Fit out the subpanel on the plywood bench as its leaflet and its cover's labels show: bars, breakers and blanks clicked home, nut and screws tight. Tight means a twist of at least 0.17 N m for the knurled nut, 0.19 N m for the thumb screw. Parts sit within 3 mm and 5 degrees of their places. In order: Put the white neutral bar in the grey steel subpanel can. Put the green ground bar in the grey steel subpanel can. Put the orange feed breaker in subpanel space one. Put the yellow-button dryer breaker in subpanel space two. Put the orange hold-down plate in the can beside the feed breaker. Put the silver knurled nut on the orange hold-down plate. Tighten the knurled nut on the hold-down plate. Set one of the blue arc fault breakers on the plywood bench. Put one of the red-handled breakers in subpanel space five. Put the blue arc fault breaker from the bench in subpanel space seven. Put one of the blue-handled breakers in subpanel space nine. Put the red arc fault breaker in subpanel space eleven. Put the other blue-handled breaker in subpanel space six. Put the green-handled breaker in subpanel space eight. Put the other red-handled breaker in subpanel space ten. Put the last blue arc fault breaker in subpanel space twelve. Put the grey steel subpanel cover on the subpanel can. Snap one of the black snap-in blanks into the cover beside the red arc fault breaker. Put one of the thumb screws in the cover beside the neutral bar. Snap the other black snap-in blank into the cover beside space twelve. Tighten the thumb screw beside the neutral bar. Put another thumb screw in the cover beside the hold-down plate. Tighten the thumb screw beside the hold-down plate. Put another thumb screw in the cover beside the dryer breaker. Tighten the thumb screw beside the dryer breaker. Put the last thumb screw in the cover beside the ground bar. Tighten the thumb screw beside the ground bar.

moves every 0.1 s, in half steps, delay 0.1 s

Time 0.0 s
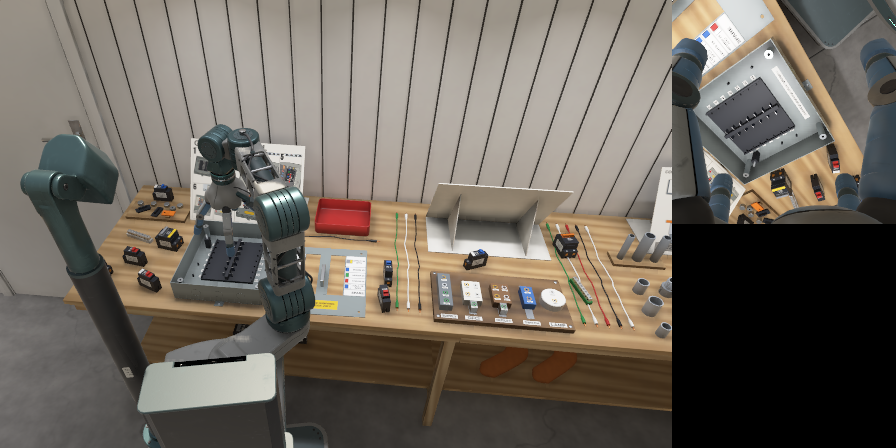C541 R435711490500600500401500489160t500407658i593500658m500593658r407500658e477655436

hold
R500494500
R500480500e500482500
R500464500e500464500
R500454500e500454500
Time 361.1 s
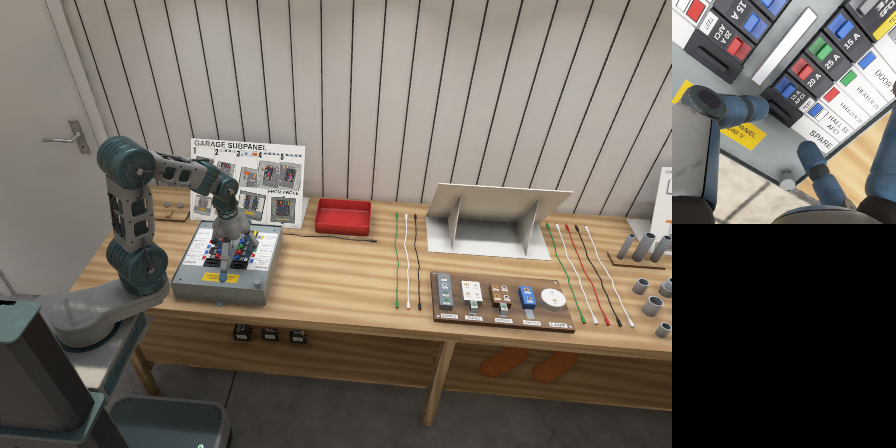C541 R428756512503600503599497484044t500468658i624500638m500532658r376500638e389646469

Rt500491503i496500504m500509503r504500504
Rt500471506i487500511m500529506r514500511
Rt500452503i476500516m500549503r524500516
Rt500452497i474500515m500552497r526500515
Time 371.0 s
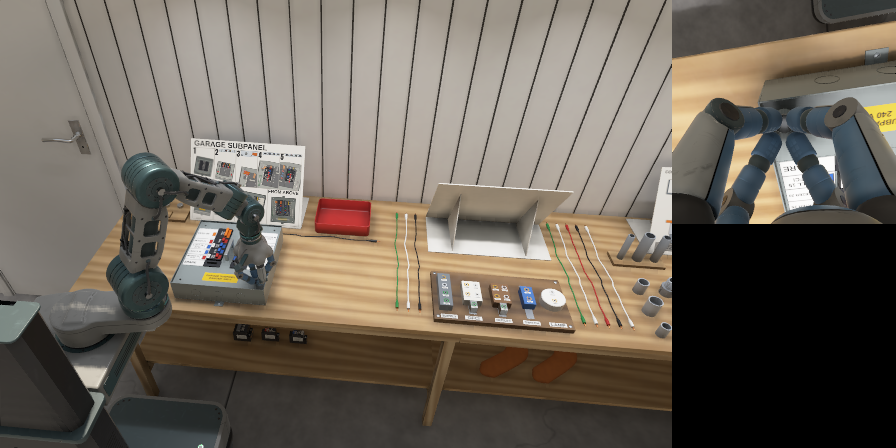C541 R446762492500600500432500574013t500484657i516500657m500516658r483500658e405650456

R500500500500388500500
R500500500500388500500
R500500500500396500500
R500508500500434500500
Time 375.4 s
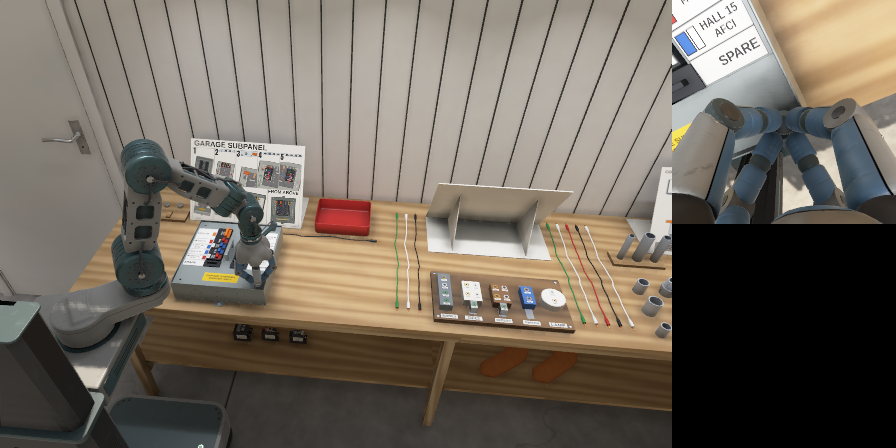C541 R446762492500600500543500410013t500484657i516500658m500516658r485500657e399648467

R501500498500388500500
R500500500500388500500
R500500500500388500500
R500500500502388501500e512500479
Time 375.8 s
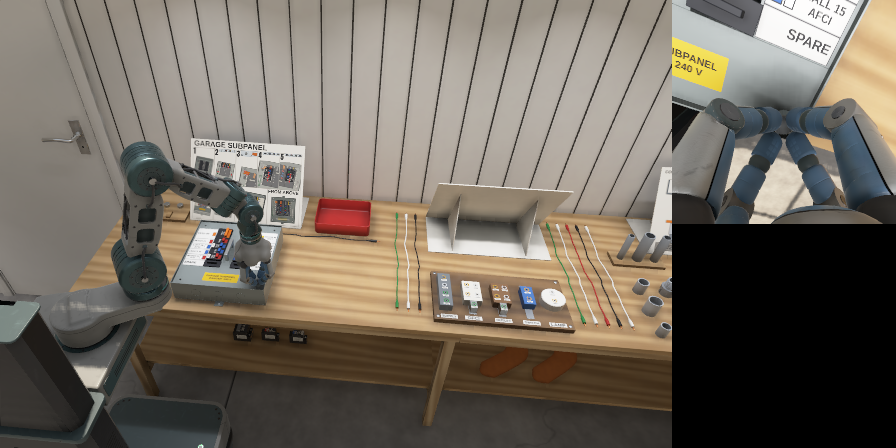C541 R446762492500600499596499471013t500484657i516500658m500516658r484500657e401648465

R500500500502388501500
R500500500500388500500
R500500500500388500500
R500500500500388500500
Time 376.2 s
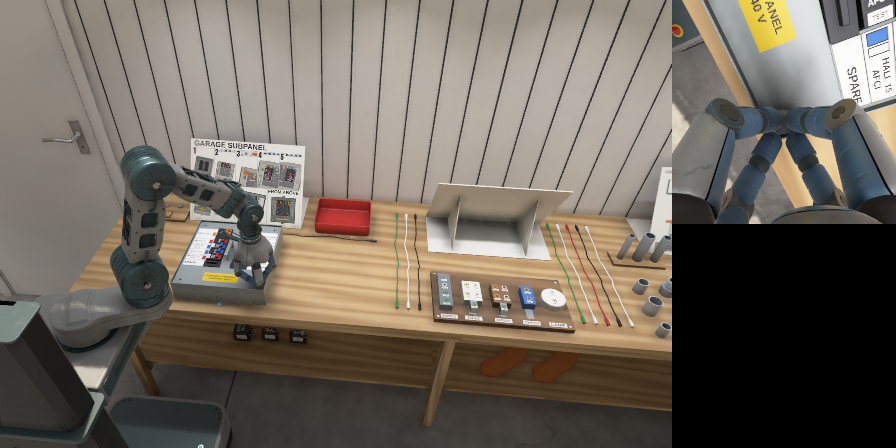C541 R446762492500600500586500552013t500484657i516500658m500516658r484500657e403648461

R501500498500388500500
R500500500500388500500
R499500502500388500500
R500500500500388500500
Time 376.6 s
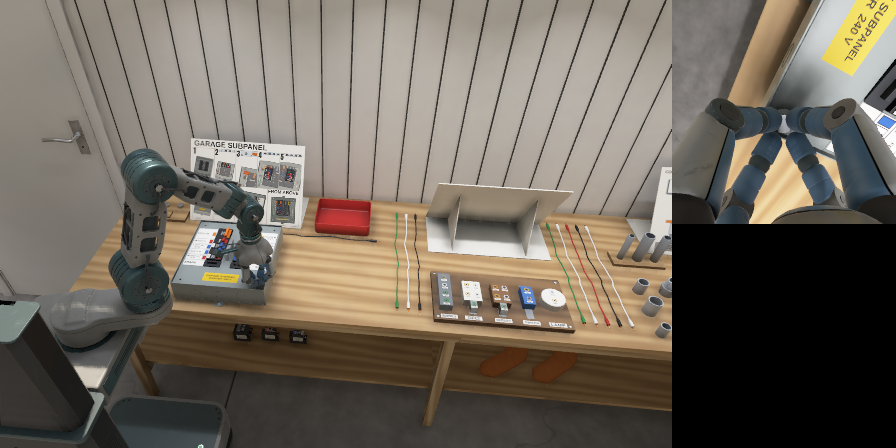C541 R446762492500600500519500598013t500484657i516500658m500516658r484500657e404649459

R500500500500388500500
R500500500500388500500
R498500499500388500500e508506483
R500500500500388500500
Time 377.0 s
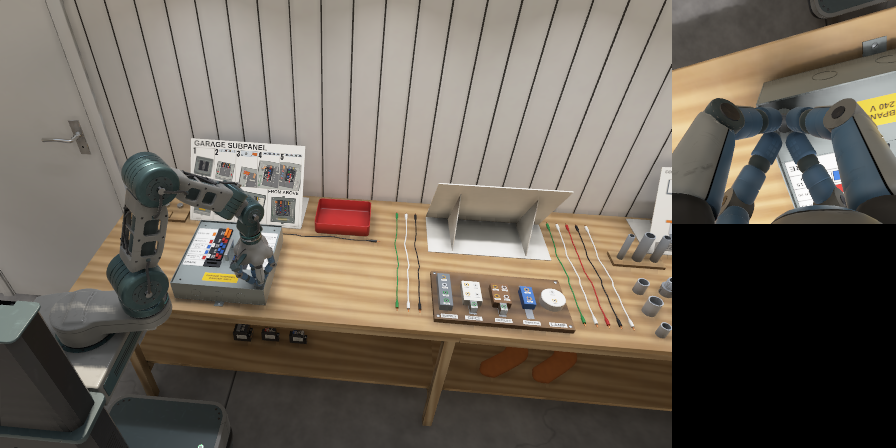C541 R446762492500600500440500580013t500484657i516500658m500516658r484500657e405650456

R500500500500388500500
R500502500500396500500
R500508500500434500500
R500514500502484501500
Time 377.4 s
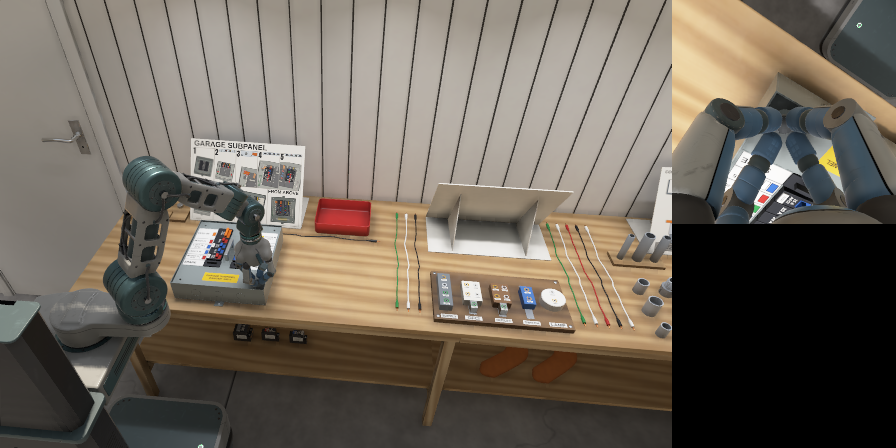C541 R446763491500600500403500523013t500484657i516500658m500516658r484500657e406651455

R499510502500544500500
R500508500500590500500i501500500
R500508500500610500500m500501500
R499506502500614500500t500499500
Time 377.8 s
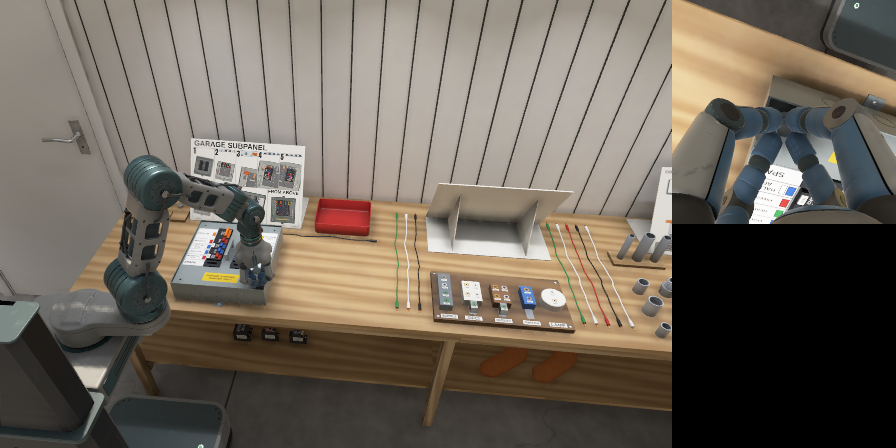C541 R446764491500600500427500568012t500484657i516500657m500516657r484500657e406650456

R499508502500614500500
R499508502500614500500
R500506500500616500500r500500501
R500506500499616502500e500500510
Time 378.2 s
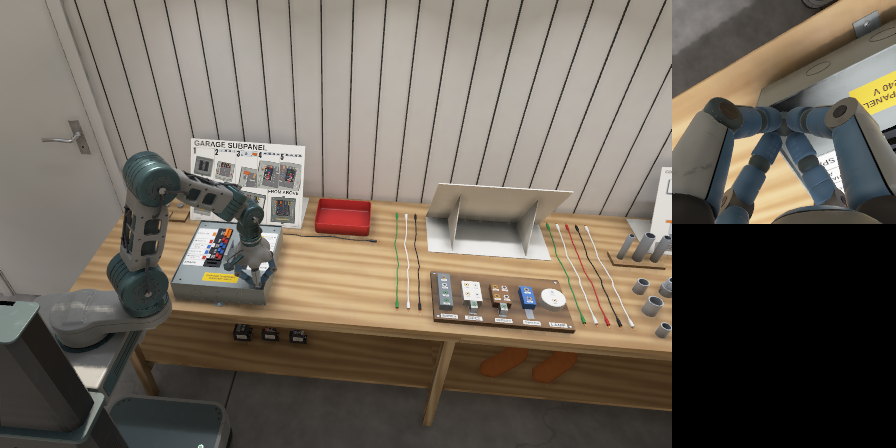C541 R446764491501600500501500600013t500483657i517500657m500516657r484500657e405649458

R499506502499614502500
R499506502500614500500i500500501
R499506502500616500500
R499506502500616500500r499500500
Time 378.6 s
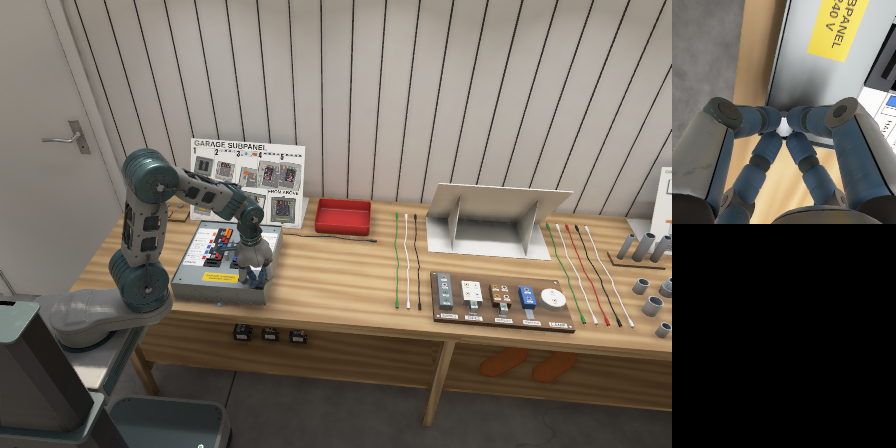C541 R446764491501600500575500566014t500483657i517500658m500516657r484500658e404649461

R500506500500614500500t500501500i499500500
R499506502500614500500
R499506502500614500500
R500506500500616500500e501500511
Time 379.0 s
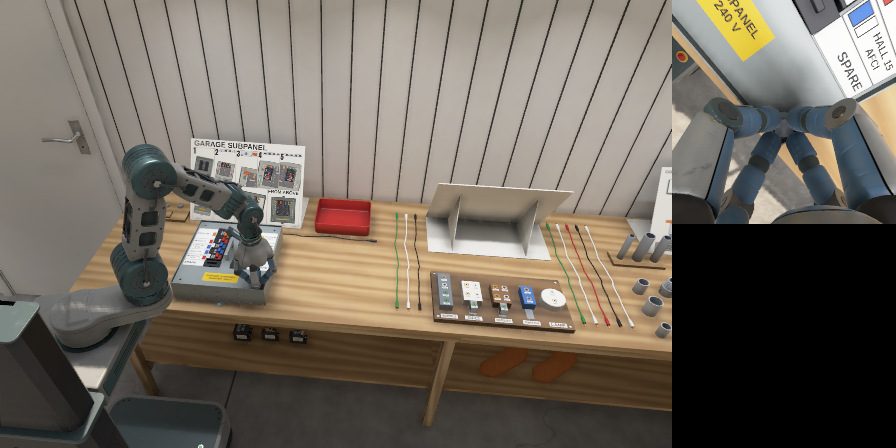C541 R446764491500600500599500489014t500483658i517500658m500516657r483500658e402648464

R500506500500616500500t500502500m500500501
R500506500502614501500r501500500
R499506502500614500500
R500506500500614500500i499500499r502500499
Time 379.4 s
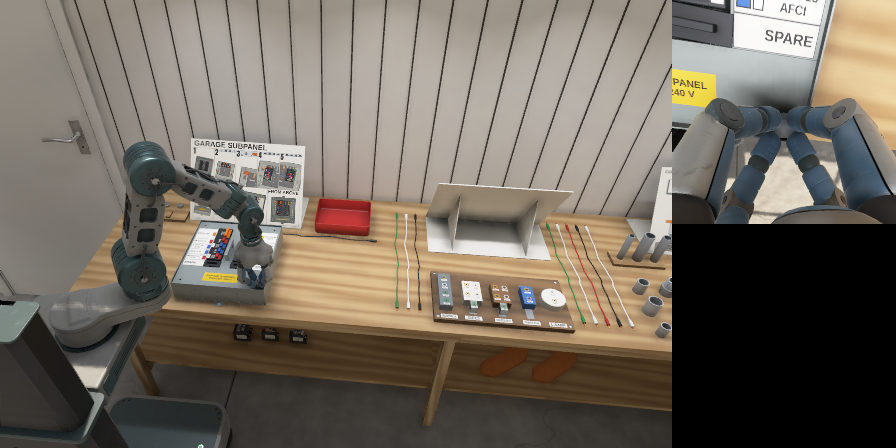C541 R446764491500600500559500419014t500484658i517500658m500517658r482500658e401648467

R500506500500616500500
R500506500500616500500
R500506503500614500500m500499499r503500499
R500506503500606500500
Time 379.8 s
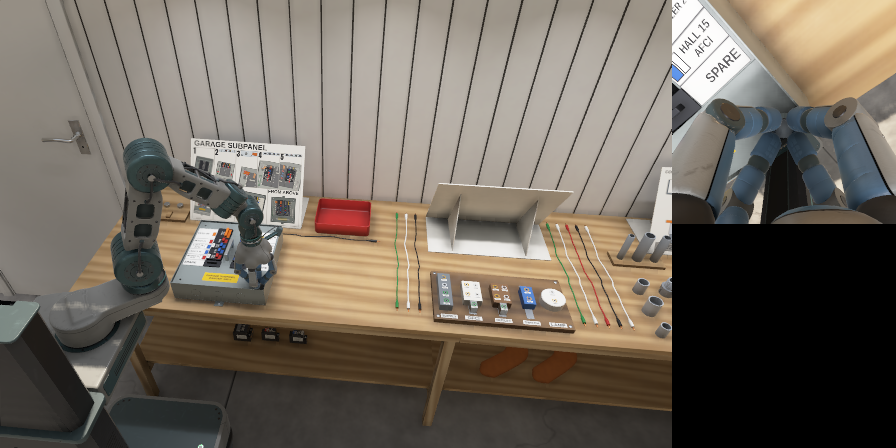C541 R446764491500600500479500402014t500484658i517500657m500517658r483500658e399648470

R500506500500568500500t500501499m500498499
R500506500500528500500i498500500r503500499
hold
hold
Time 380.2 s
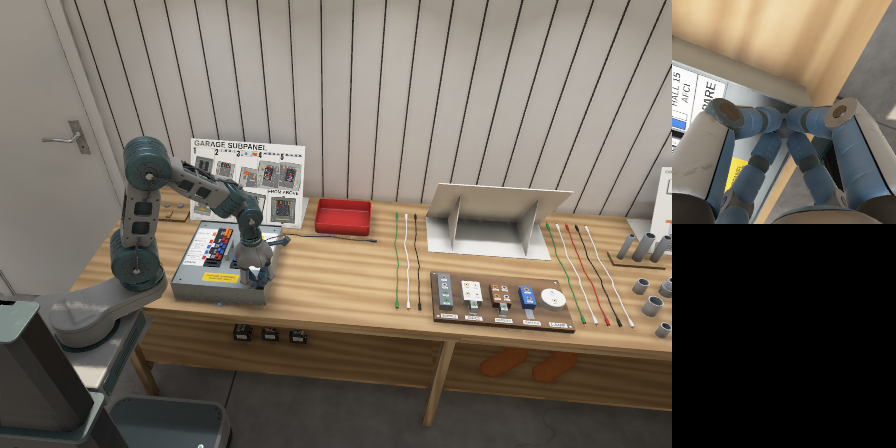C541 R446764491500600501451500413014t500484657i516500658m500517658r483500658e399649471

R499496502t500498499i501500499m500500499r501500499
R499490502500494500500t500501499i499500499m500497499r503500499
R499492502500454500500t500501500
R500496500500412500500t500501501m500499500r501500500e508500483
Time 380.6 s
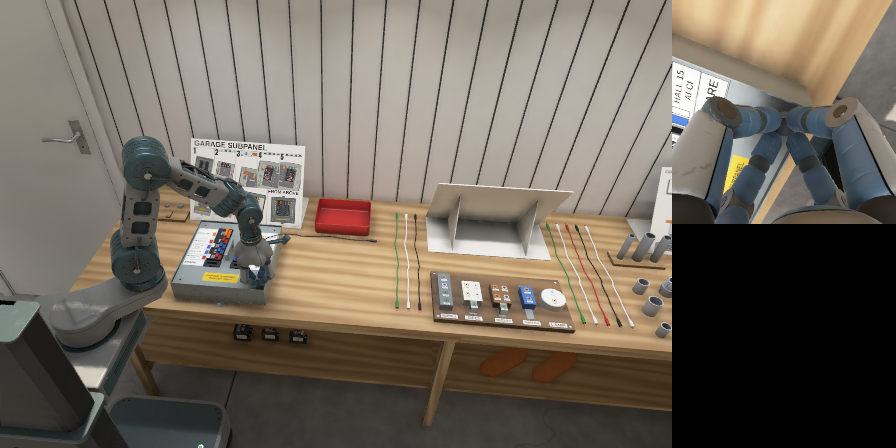C541 R446763492500600500464500407012t500484657i516500657m500515657r485500657e398648471

R501498498500392500500i500500501r499500501
R501500498500388500500
R499500502500388500500r499500500
R499500502500388500500
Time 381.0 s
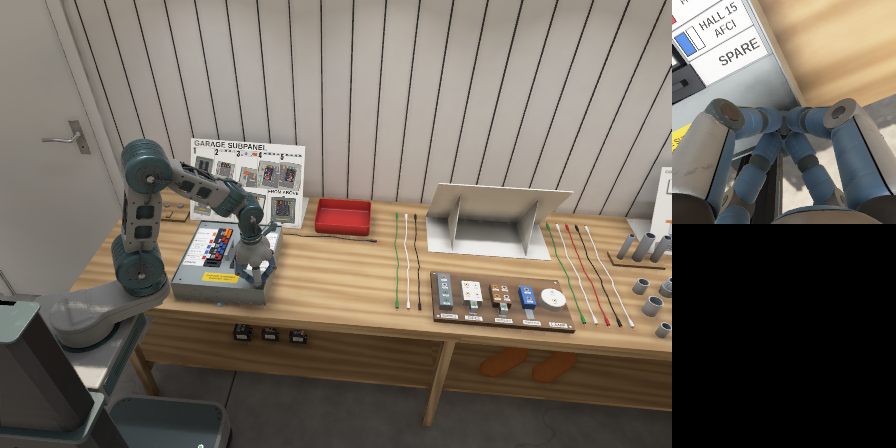C541 R446763492500600500543500410012t500484658i516500658m500515657r484500658e400648467

R501500498500388500500
R501500498500388500500e511500480
R500500500500388500500
R498500499500388500500
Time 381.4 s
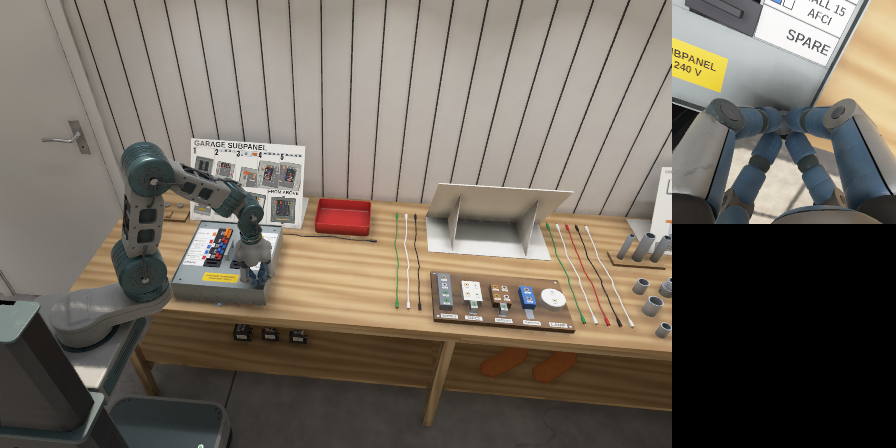C541 R446763491500600499596500471012t500484658i516500658m500515657r484500657e401648464

R499500502500388500500
R500500500500388500500
R500500500502388501500
R500500500502388501500
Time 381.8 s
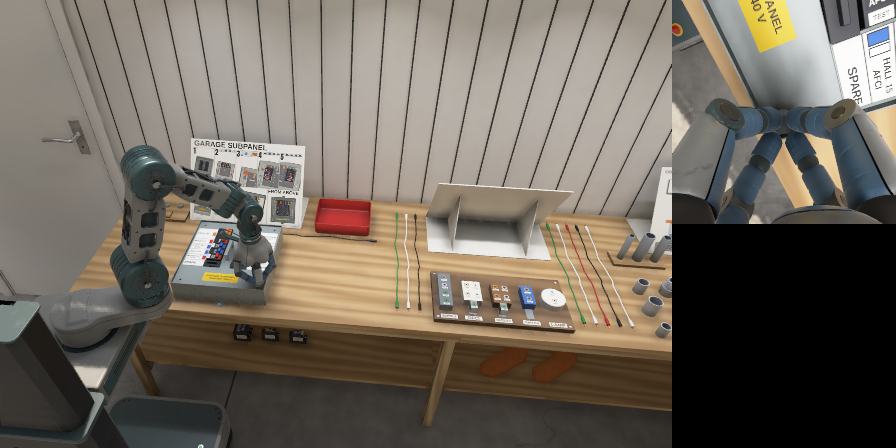C541 R446763492500600500586500552012t500484658i516500658m500515657r484500657e403648461

R500500500500388500500
R500500500500388500500
R500500500500388500500
R500500500500388500500
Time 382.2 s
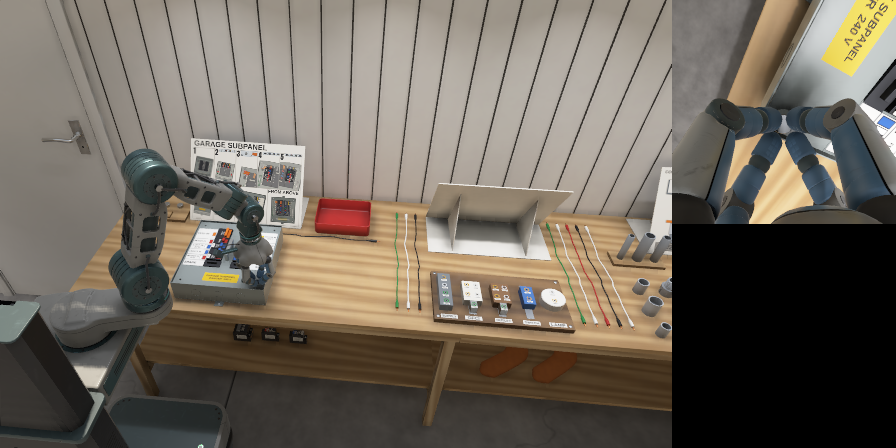C541 R446763491500600500519500598012t500484658i516500658m500515657r484500657e404649459

R500500500500388500500e508504483
R500500500500388500500
R498500499500388500500
R499500502500388500500
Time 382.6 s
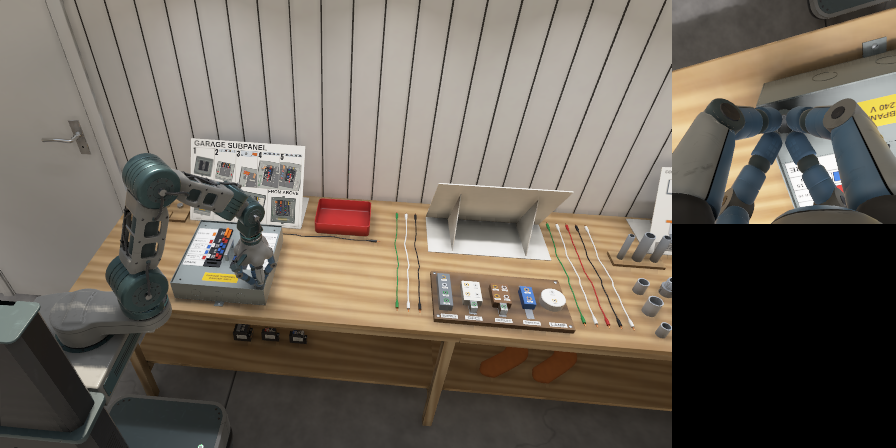C541 R446763491500600500440500580012t500484658i516500658m500515657r484500657e406650456

R500500500501388498500
R501502498501396498500
R500508500500434500500
R499514502500484500500
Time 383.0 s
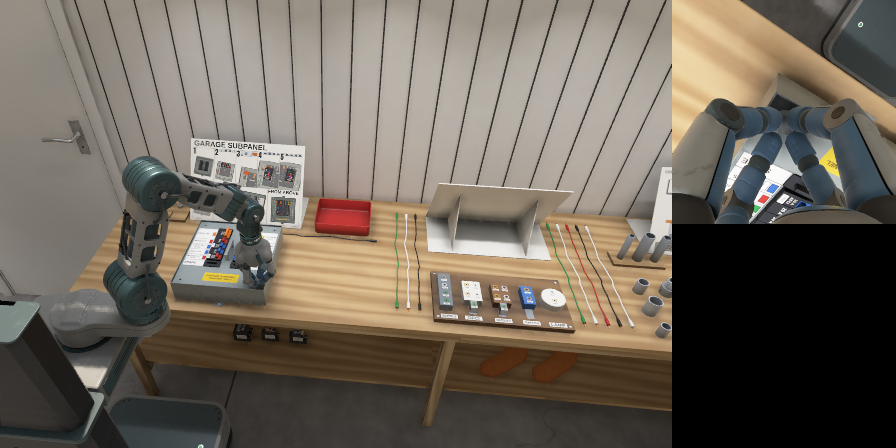C541 R446763491500600500403500523012t500484658i516500658m500515657r484500657e406650455

R500510500500544500500
R500508500500590500500m500501501
R499508502500610500500t500499500
R499506502500614500500
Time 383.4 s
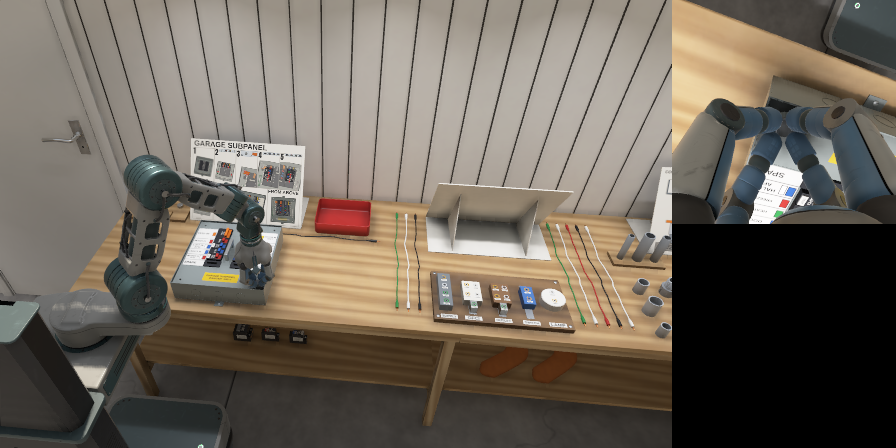C541 R446764491500600500427500568012t500484658i516500658m500515657r484500657e406650456

R500508500500614500500e501500508
R500508500500616500500m500502501e501500508
R500506500500616500500i500500499r500500501e500500513
R500508503499616502500
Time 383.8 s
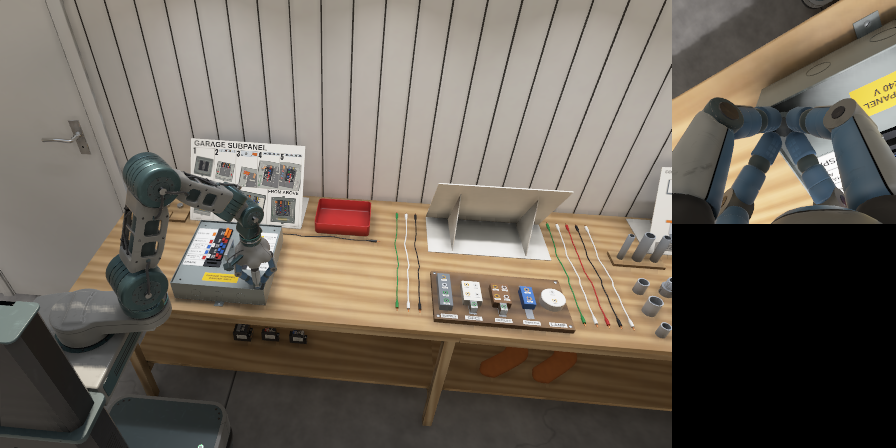C541 R446764491501600500502500600013t500483657i516500657m500515657r484500657e405649458

R500508503499614502500
R500506500500614500500m500502501
R499506502500614500500t500501500
R499506502500616500500
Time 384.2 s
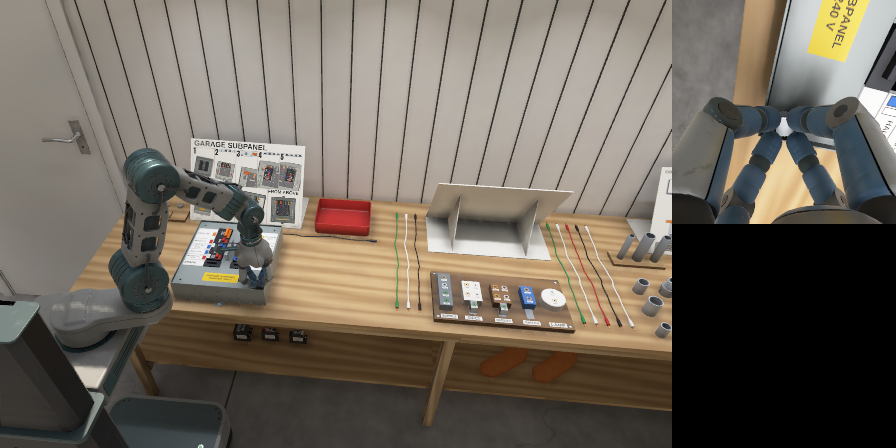C541 R446764491500600500575500566015t500483658i517500657m500517658r484500658e404649461

R499506502500616500500i500500501
R499506502500614500500
R500506503500614500500t500501500
R500506503500614500500i499500500r500500499e498502512
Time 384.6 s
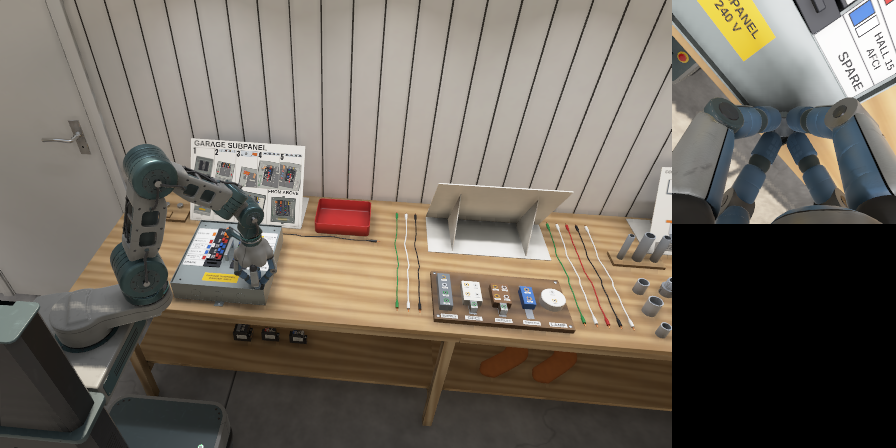C541 R446764491500600500599500489015t500483658i517500657m500517658r483500658e403648464

R499506502500614500500t500502499m500500499
R500506500500616500500m500499499
R500506500500616500500r502500499
R500504500500614500500
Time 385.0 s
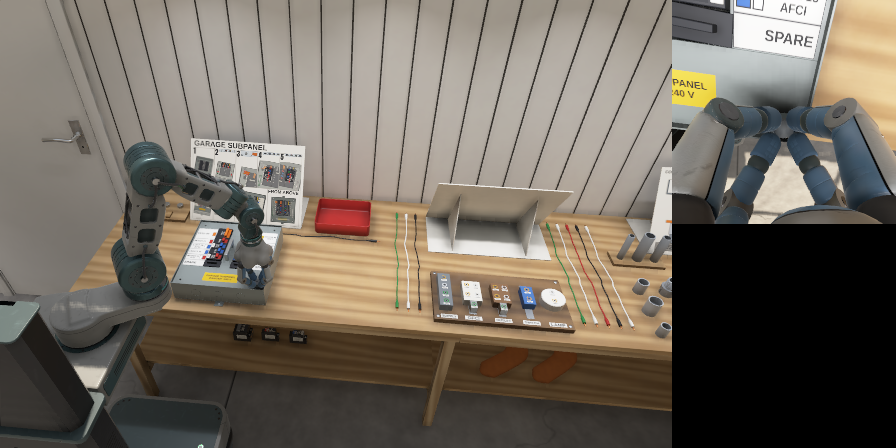C541 R446764491499600500558500419015t500484657i516500657m500518658r482500658e401649467

R500504500500614500500m500498499r503500499
R500504500498616499500
R499504502498616499500
R499504502500608500500m500497499r503500499
